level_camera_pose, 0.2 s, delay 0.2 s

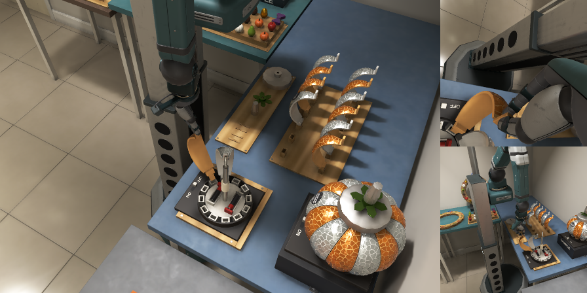R -65 781 655, 38 88 -29, -38 43 82, 0, tips 15 38 124, 16 54 126, 7 45 63. Base. Camera 978, 0 79 61, 100 0 0
R484695414538588471462543582000t500500500i500500500m500500500 B500500500

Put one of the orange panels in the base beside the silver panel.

R484697413t501509497i502489496
